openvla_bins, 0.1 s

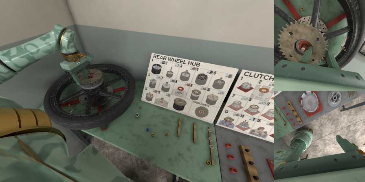R 522 251 15, 0 70 71, 82 40 -40, 110. L -289 -59 549, -1 73 69, -37 63 -68, 46. Base. Head 35 45. Camera 529, 0 -71 -71

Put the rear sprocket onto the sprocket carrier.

128 128 128 128 128 128 255 128 128 129 127 128 128 62 128 128 128 128 128
